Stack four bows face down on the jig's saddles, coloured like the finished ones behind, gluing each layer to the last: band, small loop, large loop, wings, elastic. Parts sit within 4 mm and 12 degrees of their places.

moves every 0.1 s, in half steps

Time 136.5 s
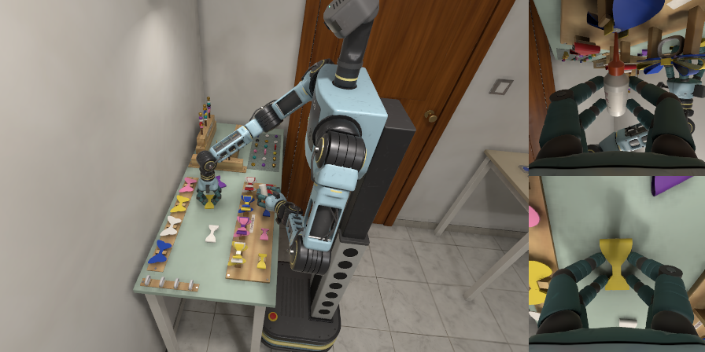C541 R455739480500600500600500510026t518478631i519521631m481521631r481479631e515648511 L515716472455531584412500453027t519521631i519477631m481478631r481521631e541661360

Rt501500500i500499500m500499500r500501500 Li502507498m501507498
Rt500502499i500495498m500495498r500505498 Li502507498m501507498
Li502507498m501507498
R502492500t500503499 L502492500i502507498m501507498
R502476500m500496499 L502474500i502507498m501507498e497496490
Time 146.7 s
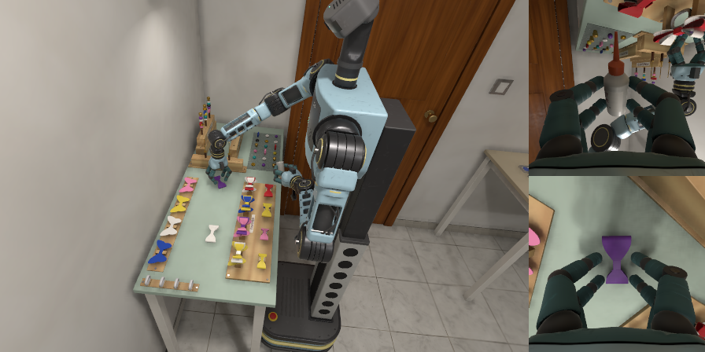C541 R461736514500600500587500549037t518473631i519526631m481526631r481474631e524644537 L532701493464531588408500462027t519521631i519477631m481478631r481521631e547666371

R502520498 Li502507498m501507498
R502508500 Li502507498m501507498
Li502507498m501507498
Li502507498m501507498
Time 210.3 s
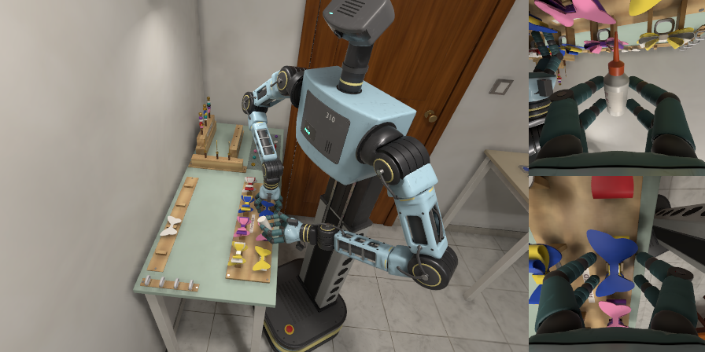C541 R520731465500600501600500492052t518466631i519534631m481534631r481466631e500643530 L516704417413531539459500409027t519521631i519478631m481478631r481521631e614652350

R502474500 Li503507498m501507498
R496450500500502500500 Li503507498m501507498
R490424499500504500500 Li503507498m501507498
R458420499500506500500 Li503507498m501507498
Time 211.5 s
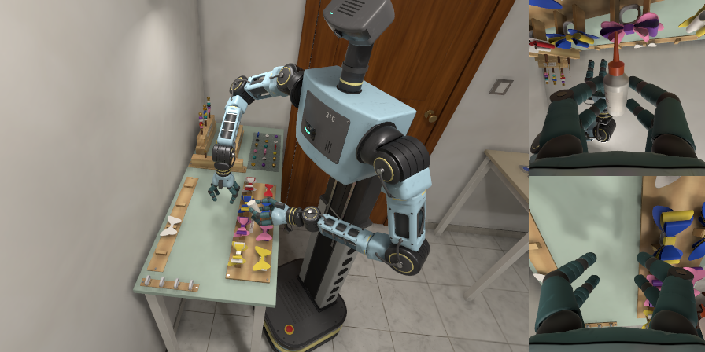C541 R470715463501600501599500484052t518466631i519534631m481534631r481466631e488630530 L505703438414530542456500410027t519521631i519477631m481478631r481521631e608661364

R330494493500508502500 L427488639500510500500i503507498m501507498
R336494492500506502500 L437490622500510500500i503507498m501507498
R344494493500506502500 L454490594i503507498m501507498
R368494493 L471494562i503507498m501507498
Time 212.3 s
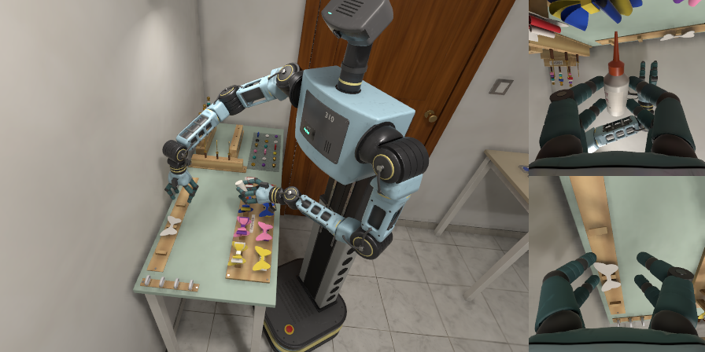C541 R432714461501600500598499479052t518466631i519534631m481534631r481466631e479633515 L493701460417531546452500413027t519521631i519477631m481478631r481521631e589667379

Li503507498m501507498
Li503507498m501507498
Li503507498m501507498
Li503507498m501507498
Li503507498m501507498
L504498498i503507498m501507498
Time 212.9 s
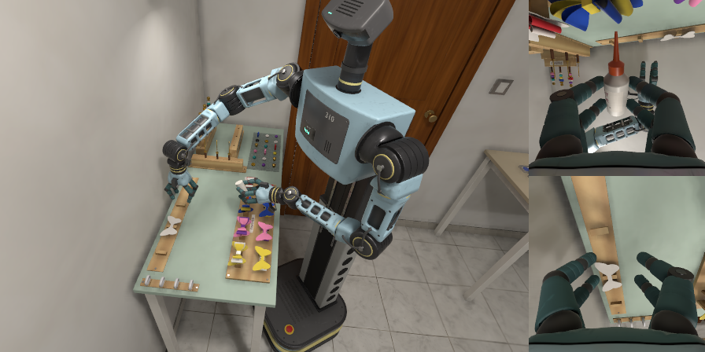C541 R431714461500600500598500479052t518466631i519534631m481534631r481466631e479633515 L493701460417531546451500413027t519521631i519477631m481478631r481521631e589667379

R504498498 L504498498i503507498m501507498
Li503507498m501507498
Li503507498m501507498
Li503507498m501507498
Li503507498m501507498
Li503507498m501507498
Li503507498m501507498 B500500501
Li503507498m501507498 B500500511
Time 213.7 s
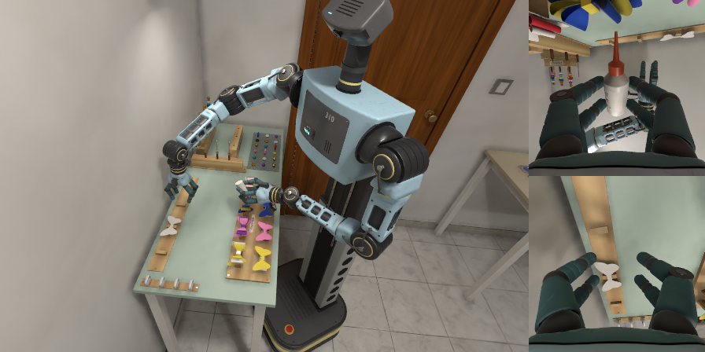C541 R431714460500600500598500479052t518466631i519534631m481534631r481466631e479633515 L493701460417531546452500412027t519521631i519477631m481478631r481521631e589667379

Li503507498m501507498 B500500528
Li503507498m501507498 B500500543
Li503507498m501507498 B500501545
Li503507498m501507498 B500501535
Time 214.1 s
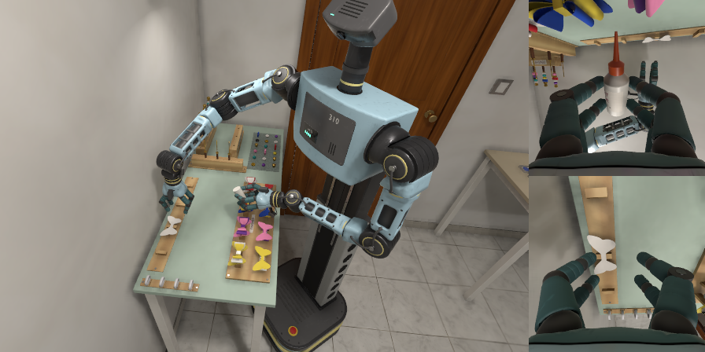C541 R430714443500600500600500491052t518466631i519534631m481534631r481466631e472633504 L492701450412531536462500407027t519521631i519477631m481478631r481521631e596667381

Li503507498m501507498 B500500517
Li503507498m501507498
Li503507498m501507498
Li503507498m501507498
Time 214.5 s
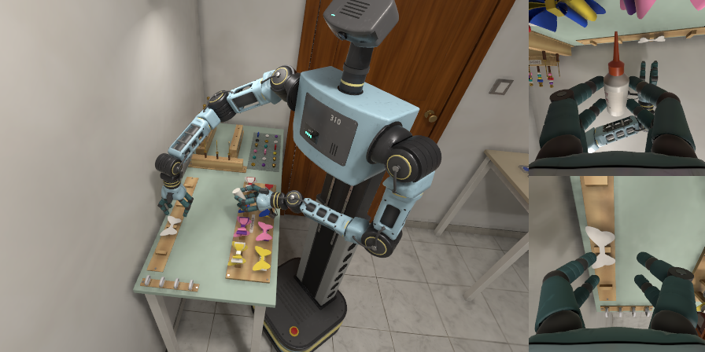C541 R430714441500600500600500493052t518466631i519534631m481534631r481466631e470633501 L492701449412531535464500407027t519521631i519477631m481478631r481521631e598667381

Li503507498m501507498
Li503507498m501507498
Li503507498m501507498
Li503507498m501507498
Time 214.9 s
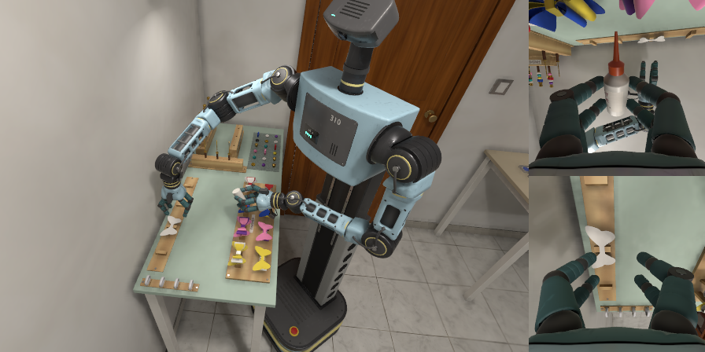C541 R431714441500600500600500492052t518466631i519534631m481534631r481466631e470633501 L492701448412531535464500407027t519521631i519478631m481478631r481521631e598667381

Li503507498m501507498
Li503507498m501507498
Li503507498m501507498
Li503507498m501507498
Li503507498m501507498
R502500500 Li503507498m501507498
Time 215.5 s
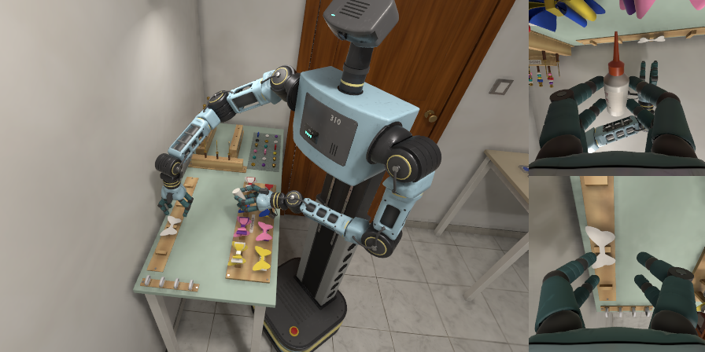C541 R430714441500600500600500492052t518466631i519534631m481534631r481466631e470633501 L492701448412531535464500407027t519521631i519478631m481478631r481521631e598667381

R494514501 Li503507498m501507498
R486534500 Li503507498m501507498
R472564497 Li503507498m501507498
R463588496 Li503507498m501507498
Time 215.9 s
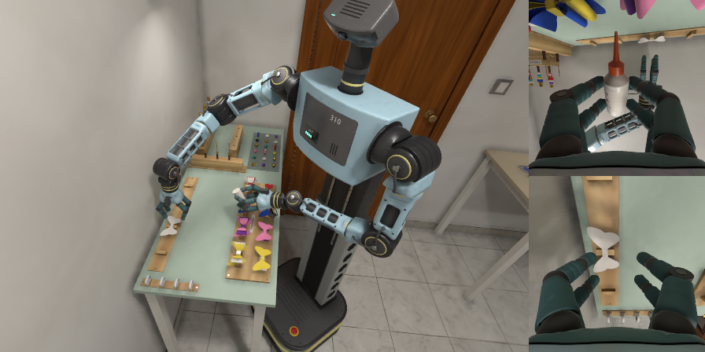C541 R427721441501600500600499492052t518466631i519534631m481534631r481466631e470635498 L492701449411531535464500407027t519521631i519477631m481478631r481521631e598667381

R465594496 Li503507498m501507498
R475586497 Li503507498m501507498
R488566499 Li503507498m501507498
R496548500 Li503507498m501507498
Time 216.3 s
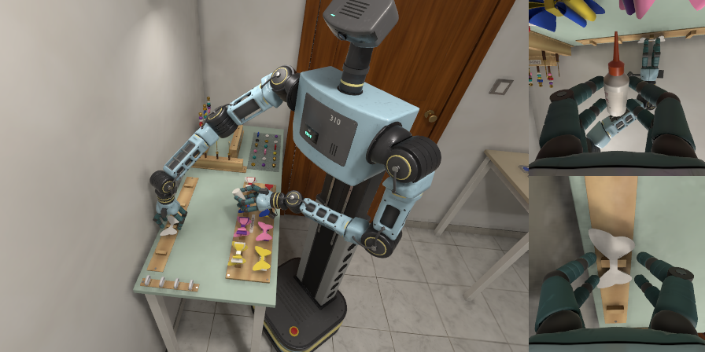C541 R423735440501600500600499493052t518466631i519534631m481534631r481466631e472640485 L492701448412531535464500407027t519521631i519478631m481478631r481521631e598667381

R502528502 Li503507498m501507498
Li503507498m501507498
Li503507498m501507498
Li503507498m501507498
Li503507498m501507498
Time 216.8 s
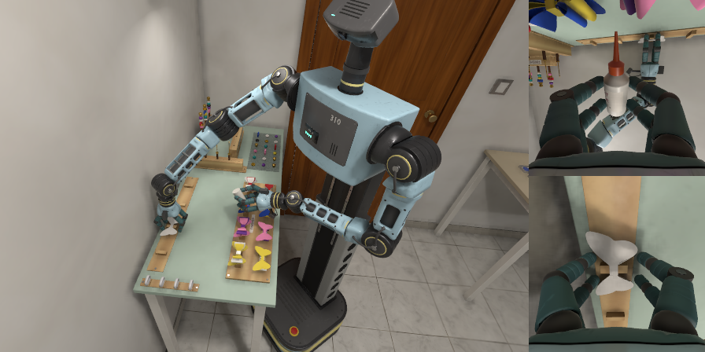C541 R423737441500600500600500492052t518466631i519534631m481534631r481466631e473642482 L492701449412531535464500407027t519521631i519477631m481478631r481521631e598667381

Li503507498m501507498
Rt500505500i500495500m500495500r500505500 Li503507498m501507498
Li503507498m501507498
R502498500t500505500i500495500m500495500r500505500 Li503507498m501507498
Rt500505500i500495500m500495500r500505500 Li503507498m501507498
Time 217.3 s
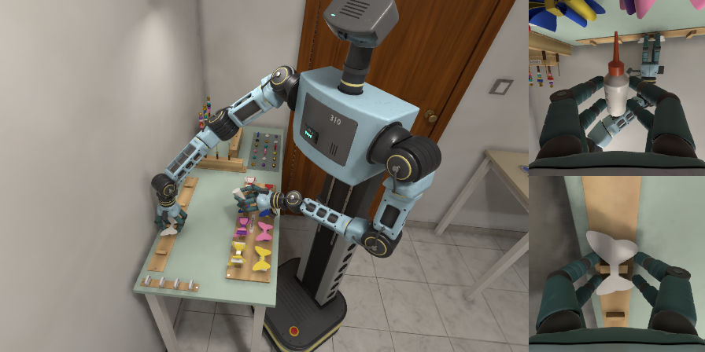C541 R423737441500600500600500492044t518470631i519530631m481530631r481470631e473642482 L492701449412531535464500407027t519521631i519478631m481478631r481521631e598667381

Rt500505500i500495500m500495500r500505500 Li503507498m501507498
Rt500501500i500499500m500499500r500501500 Li503507498m501507498
Rt500501499i500497499m500497499r500503499 Li503507498m501507498
Rt500501499 Li503507498m501507498
R502488500 Li503507498m501507498
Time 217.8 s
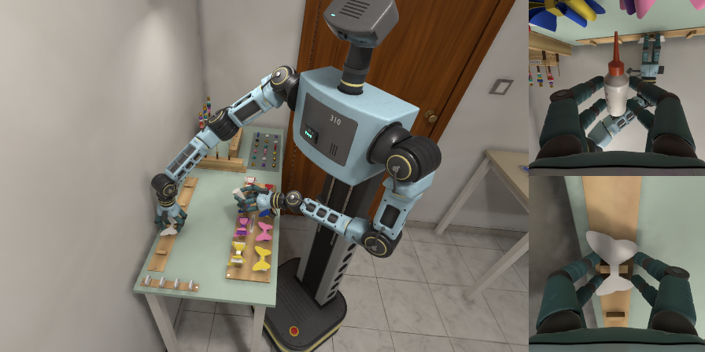C541 R423737441500600500600500492041t518472631i519529631m481529631r481471631e473642482 L492701449412531535464500407027t519521631i519477631m481478631r481521631e598667381

R502474500 Li503507498m501507498
R512456501 Li503507498m501507498
R532444500 Li503507498m501507498
R566434501 Li503507498m501507498
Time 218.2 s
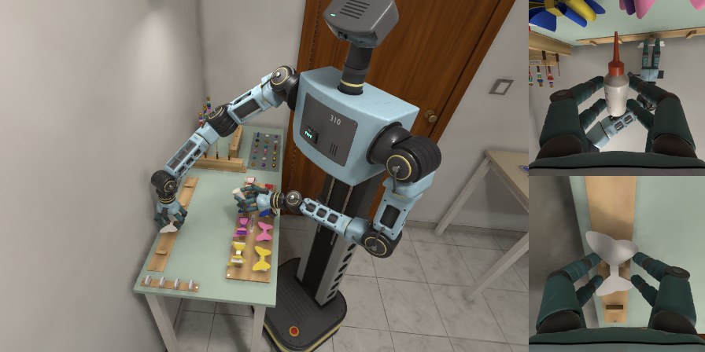C541 R424732441500600500600500493041t518472631i519529631m481529631r481471631e472640488 L492701449412531535464500407027t519521631i519478631m481478631r481521631e598667381

R605428502 Li503507498m501507498
R631428503 Li503507498m501507498
R641428502 Li503507498m501507498
R627438502 Li503507498m501507498
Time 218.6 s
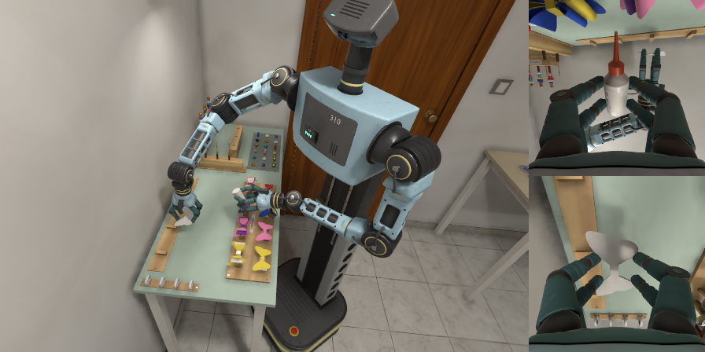C541 R439722441499600500600501492041t518472631i519529631m481529631r481471631e473635504 L492701449412531535464500407027t519521631i519478631m481478631r481521631e598667381

R601452503 Li503507498m501507498
R569470502 Li503507498m501507498
Li503507498m501507498
Li503507498m501507498
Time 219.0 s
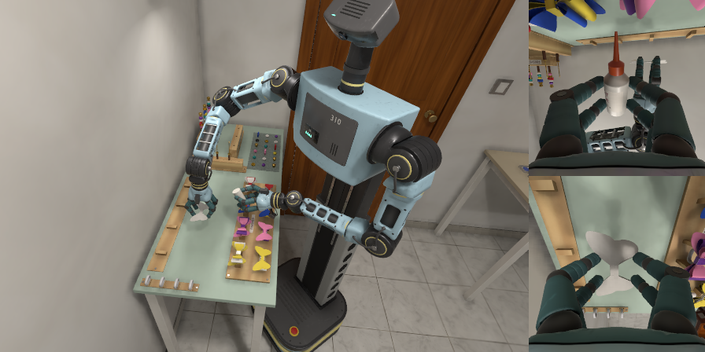C541 R455714441499600500600501492041t518472631i519529631m481529631r481471631e474632510 L492701449412531535464500407027t519521631i519477631m481478631r481521631e598667381

Li503507498m501507498
R504498500 Li503507498m501507498
Li503507498m501507498
Li503507498m501507498
Li503507498m501507498 B500500494
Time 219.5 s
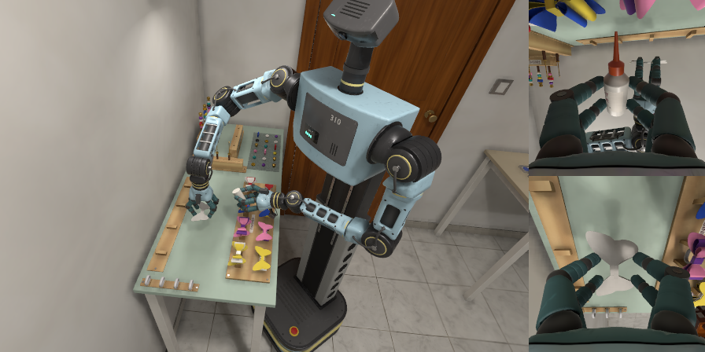C541 R455714441500600500600500492041t518472631i519529631m481529631r481471631e474632510 L492701449412531535464500407027t519521631i519478631m481478631r481521631e598667381

Li503507498m501507498 B500500483
Li503507498m501507498 B500500471
Li503507498m501507498 B500500460
Li503507498m501507498 B500500450
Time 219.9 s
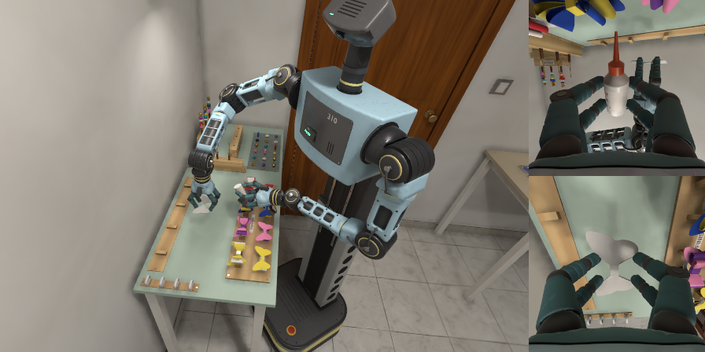C541 R456714453500600500599500483041t518472631i519529631m481529631r481471631e479632518 L493701456415531543455500411027t519521631i519478631m481478631r481521631e593667380

Li503507498m501507498 B500500440
Li503507498m501507498 B500500433
Li503507498m501507498 B500500427
Li503507498m501507498 B500500423
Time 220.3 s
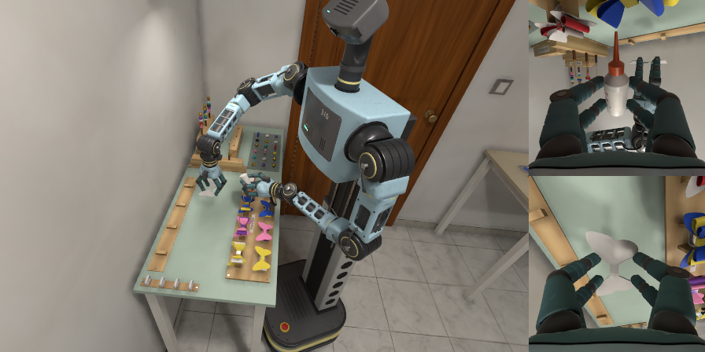C541 R460714476500600500593500463041t518472631i519529631m481529631r481471631e496632535 L497701473426531559438500422027t519521631i519478631m481478631r481521631e580667377

Li503507498m501507498 B500500421
Li503507498m501507498 B500500421
Li503507498m501507498 B500500423
Li503507498m501507498 B500500427
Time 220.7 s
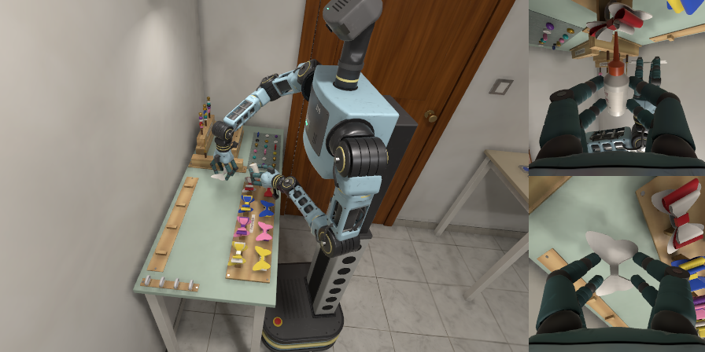C541 R471714502500600500582500443041t518472631i519529631m481529631r481471631e519632550 L506701490441531575421500438027t519521631i519477631m481478631r481521631e565667378

Li503507498m501507498 B500500432
Li503507498m501507498 B500500439
Li503507498m501507498 B500500448
Li503507498m501507498 B500500458
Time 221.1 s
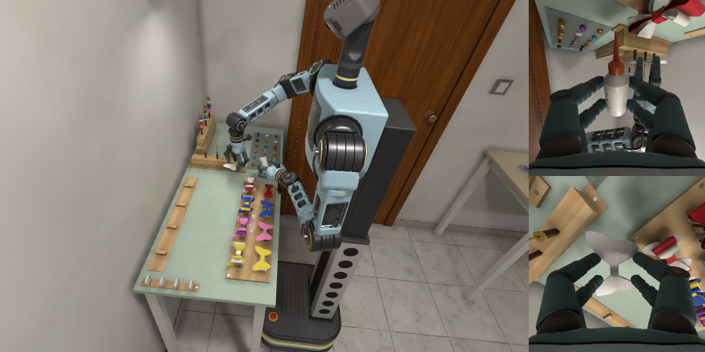C541 R483714519500600500571500430041t518472631i519529631m481529631r481471631e540632559 L515701501455531584412500453027t519521631i519477631m481478631r481521631e553667381

Li503507498m501507498 B499500469
Li503507498m501507498 B499500481
Li503507498m501507498
Li503507498m501507498
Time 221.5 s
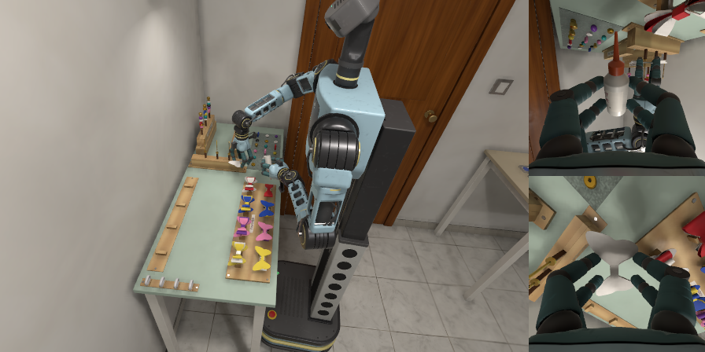C541 R487714523500600500568500426041t518472631i519529631m481529631r481471631e548632561 L519701504459531586410500457027t519521631i519477631m481478631r481521631e550667382

Li503507498m501507498
Li503507498m501507498
Li503507498m501507498
Li503507498m501507498
Li503507498m501507498
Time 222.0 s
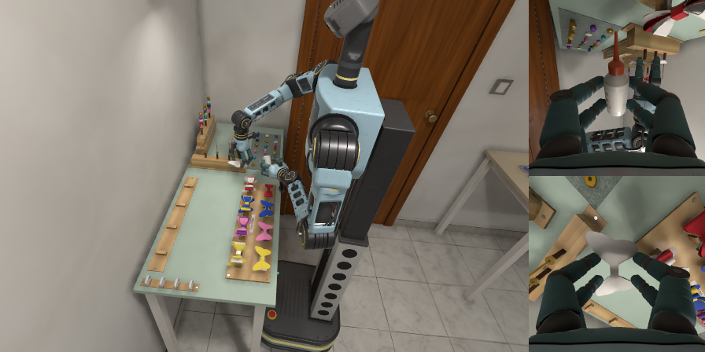C541 R487714523500600500568500426041t518472631i519529631m481529631r481471631e547632560 L518701503459531586410500457027t519521631i519478631m481478631r481521631e550667382

Li503507498m501507498
Li503507498m501507498
Li503507498m501507498
Li503507498m501507498
Li503507498m501507498
Li503507498m501507498
L502502498i503507498m501507498
L500520496i503507498m501507498
L498540496i503507498m501507498
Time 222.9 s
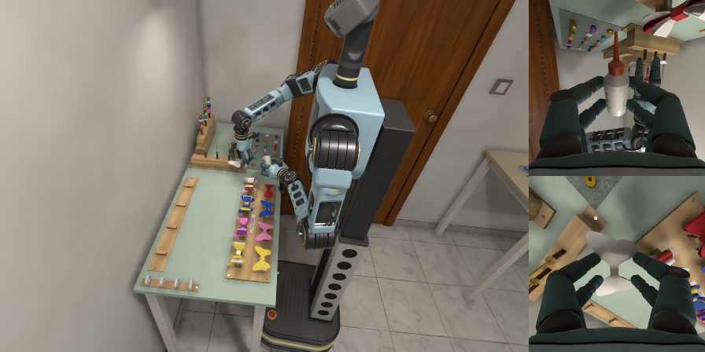C541 R487714523500600500568500426041t518472631i519529631m481529631r481471631e547632560 L518702503459531586410500457027t519521631i519478631m481478631r481521631e550667382

L496558496i503507498m501507498
L497568494i503507498e533498528
L501562494i503507498e515500524
L504548496500500500500i503507498e496500517
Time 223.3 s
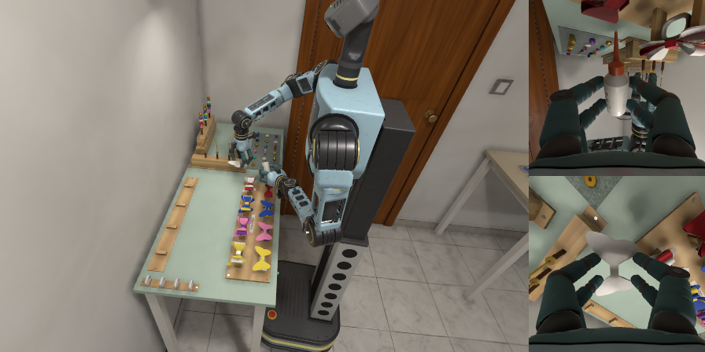C541 R487714523500600500568500426041t518472631i519529631m481529631r481471631e547632560 L517712503459531586410500457027t519521631i519478631m481478631r481521631e555667386

L502528498i503507498
Li503507498
Li503507498
Li503507498
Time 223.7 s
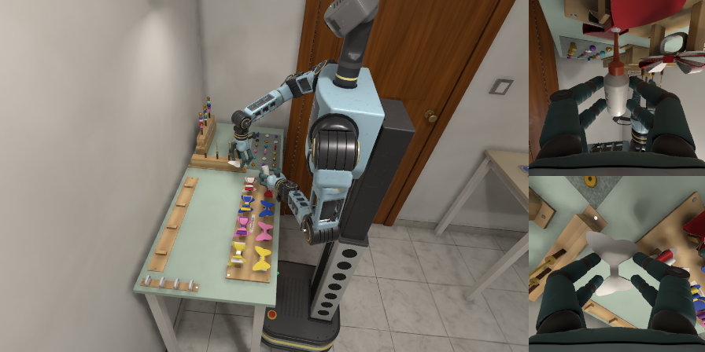C541 R487714523500600500568500426041t518472631i519529631m481529631r481471631e547632560 L517715503459531586410500457027t519521631i519478631m481478631r481521631e553667387

Li503507498
Li503507498
Li503507498
L502488498i503507498
L502472496i503507498e530498495
